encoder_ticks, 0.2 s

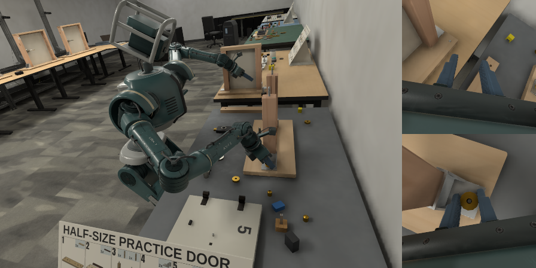R joints 66 41 -77 106 56 -65 33, 522 -103 787, 43 28 -86, 54 -84 0, 28. L joints 56 120 -67 125 59 -37 57, 374 553 935, 70 31 -65, 41 -91 1, 38. Torso joints 282. Base. Camera 567 -900 1378, -32 82 -48, 95 29 -14
2803,2516,1170,3253,2690,1306,2421,28,2686,3416,1290,3476,2715,1623,2695,38,282,0,0,2048

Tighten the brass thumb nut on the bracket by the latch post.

2795,2502,1175,3261,2644,1267,2528,20,2686,3416,1290,3476,2714,1622,2695,38,282,0,0,2048
